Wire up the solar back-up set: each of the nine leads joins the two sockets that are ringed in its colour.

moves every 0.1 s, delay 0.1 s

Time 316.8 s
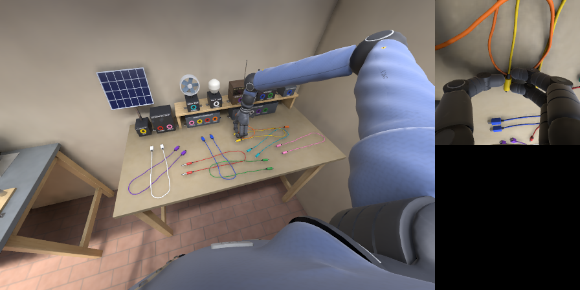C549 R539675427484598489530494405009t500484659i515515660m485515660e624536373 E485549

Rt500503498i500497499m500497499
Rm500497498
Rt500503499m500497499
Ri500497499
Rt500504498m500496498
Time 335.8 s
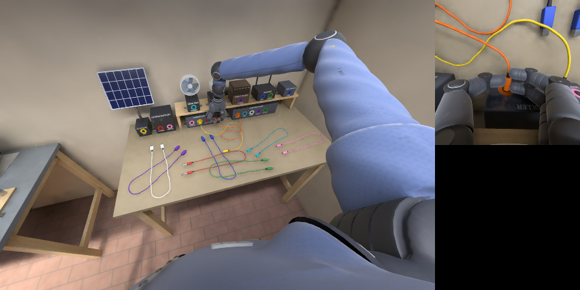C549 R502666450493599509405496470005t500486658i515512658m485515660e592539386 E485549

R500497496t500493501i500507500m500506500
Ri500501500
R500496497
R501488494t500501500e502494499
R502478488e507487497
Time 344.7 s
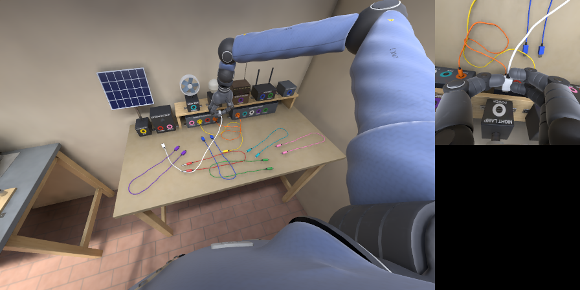C549 R509635430492598516407498464008t500483660i515511659m485516661e612522377 E485549

R492499521t500523483i500484490m500478488
R496497509t500521486i500486492m500480490
Rt500520486m500481490
hold
hold
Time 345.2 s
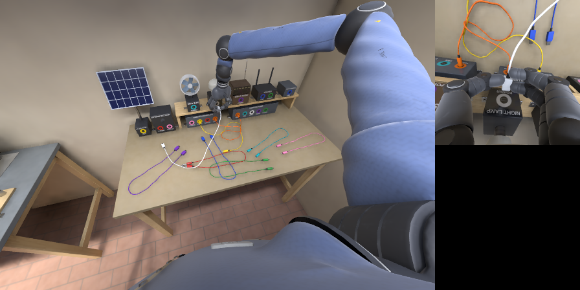C549 R508636442492598516407498464008t500483660i515511659m485516661e607522379 E485549

hold
hold
R498499499
hold
hold
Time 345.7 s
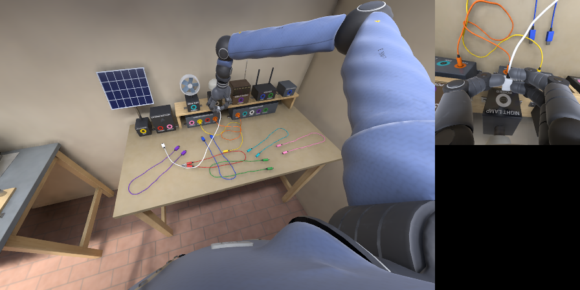C549 R507636442492598516407499464008t500483660i515511659m485516661e607523379 E485549

hold
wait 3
R498497503499501499500
R497495508499502498500
R496495510499501498500
R497497509
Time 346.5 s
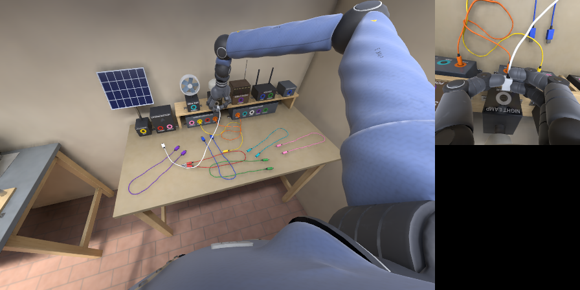C549 R507636443493599516406499465008t500483660i515511659m485516661e604522380 E485549

R497498507
R498499505
R498498505
R498498505
R497499506t500523484i500484490m500479488
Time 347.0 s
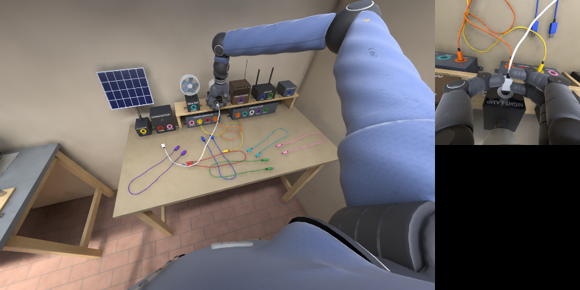C549 R506635448495599515406500466008t500483660i515511659m485516661e600522381 E485549

R497499507t500525482i500482489m500477487
R496499509t500527480i500480488m500475485e492499502
R496499510
R497499507
hold
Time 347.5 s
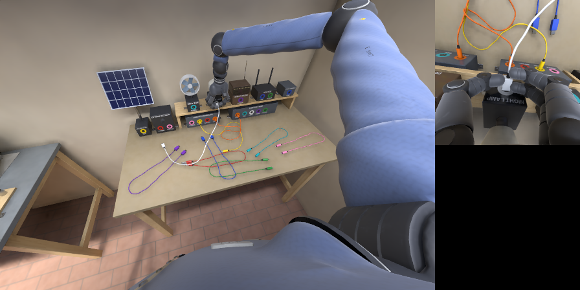C549 R505635451495599515406500466008t500484660i515511659m485516661e598522383 E485549

hold
R498499504
R498499503t500521485i500486491m500481489
R498499501t500505495i500501497m500496495
R498499500t500490499i500514501m500509499
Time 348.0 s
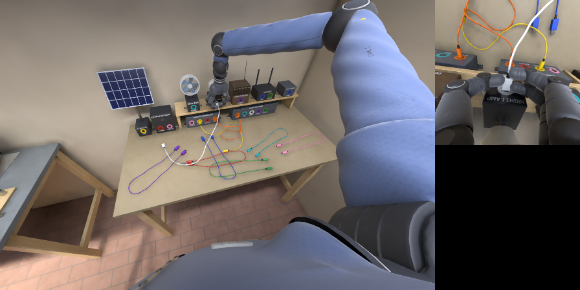C549 R505635451494599515406500466008t500483660i515511659m485516661e598522383 E485549

R499498499t500486500i500517501m500512499
R499497497t500485502i500518503m500513501
Rt500492500i500508501m500507500
R500495496t500498499m500502500
R501488493t500501499i500499500
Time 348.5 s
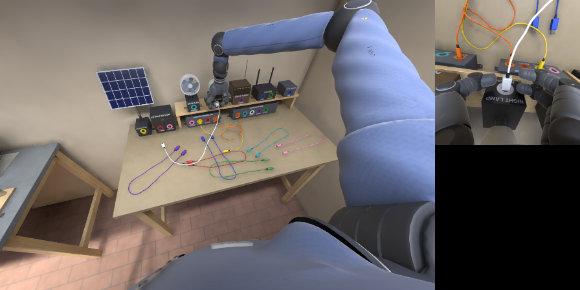C549 R505635450495599515406500466038t500469659i515529660m485529660e599521381 E485549

R503480486
R506479473
R507485460
R498495451500499500500e515497494
R484503448500497500500e505498498
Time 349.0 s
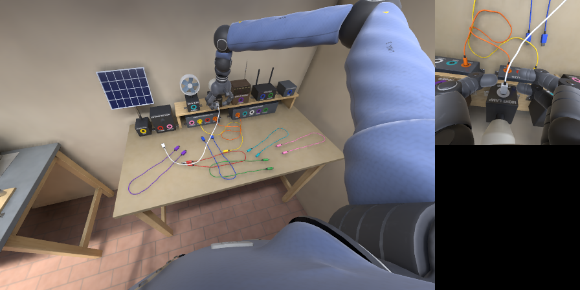C549 R508627437494599516406500466036t500470658i515528660m485528660e607518378 E485549

R464510456499496501500e485505507
R449515468499496501500e467511514
R441517476499496501500e456511516
R440517480499495501500e453511515
R441516480500495501500e454512513
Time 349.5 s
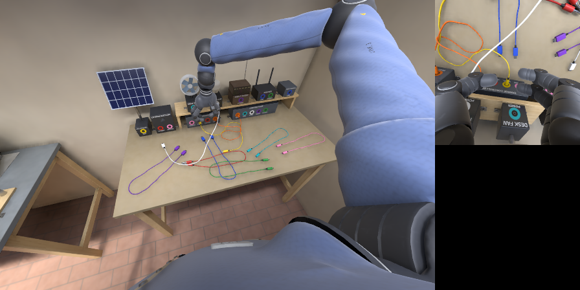C549 R485635418492599515409499459036t500470658i515528660m485528660e596519382 E485549

R441515480500495502500e454513511
R441516480500495502500e452516510
R441515481500495502500e450516508
R440517481500495502500e450517506
R441519481500496502500e448516503
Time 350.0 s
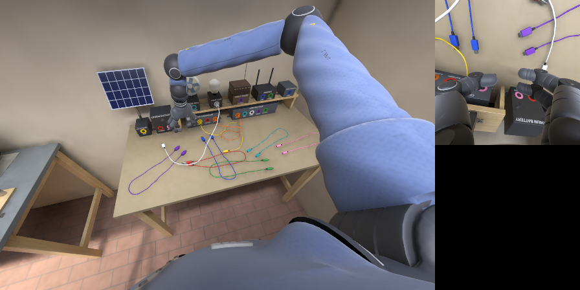C549 R456643409489598513413497451036t500470658i515528660m485528660e568525388 E485549

R445522482500496502500
R450526484501496502500
R459528487
R469529490501498501500
R479525493
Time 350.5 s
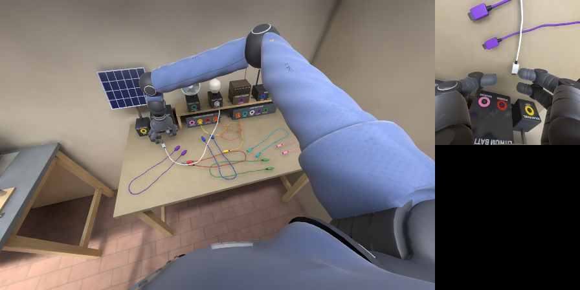C549 R426658400486598512416495445036t500470658i515528660m485528660e542535389 E485549

R486520494
R493510496
Re498502500
R500499499
R500499499500500500500
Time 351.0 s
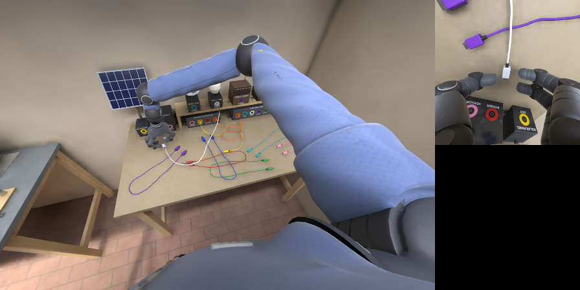C549 R421666398485598513417495444036t500470658i515528660m485528660e535543388 E485549

R500501499t500504500i500496500m500496500
R500505499500501500500t500505500i500495500m500495500
R500511499i500495500
R500514499499501500500t500503500i500496500m500495500
R500515499t500502500i500497500
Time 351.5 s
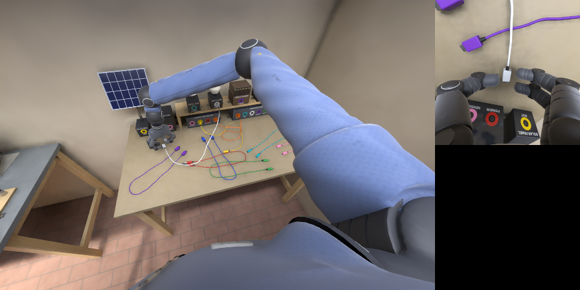C549 R421670398485598512416494445027t500474659i515523660m485524660e535545388 E485549

R500514499t500503500
R500512498t500503498i500496499m500497499
R499508498t500501500i500499500m500500501
R499504499t500503498i500497499m500497499
Rt500500501i500502502m500501501
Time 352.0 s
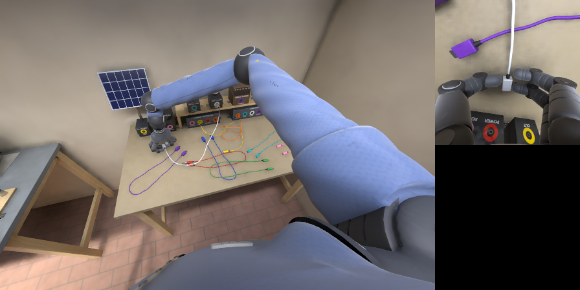C549 R421677398485598511416494446020t500478658i515519658m485520660e534550388 E485549

Rm500501500
hold
Rt500498501i500503503
Rt500503501i500499502m500496500
Rt500504501i500497502m500495500
hold
Rt500500501i500496501m500499500
Rt500498500i500496501
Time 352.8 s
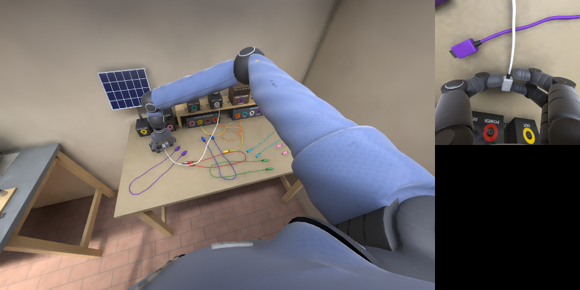C549 R421677398485598511416494446014t500481658i515518659m485518660e534550388 E485549

hold
Ri500497501
Rt500509496i500495498m500492496
Rt500518490i500488494m500484492
Rt500525484i500482490m500478488
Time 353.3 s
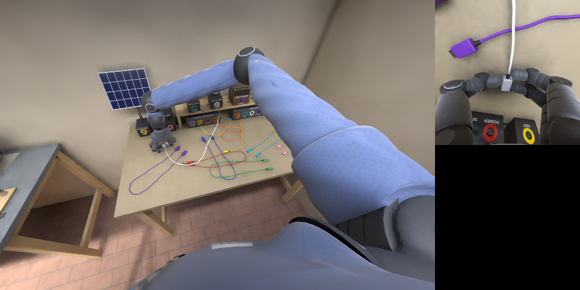C549 R421677398485598511416494446012t500481658i515513658m485517660e534550388 E485549

Rt500524484
Rt500524484
hold
Rt500523485
Rt500522486i500485492m500479490
